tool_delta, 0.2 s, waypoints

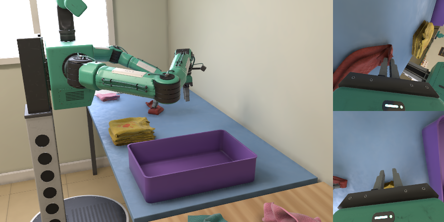R 91 530 1643, 7 100 3, 16 2 -99, 23. L -87 700 2007, -32 65 -69, -28 -76 -59, 8. Base. Camera 740, -1 34 94, 100 2 0

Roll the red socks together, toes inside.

R500500500 L500501500499499499526 B500500500
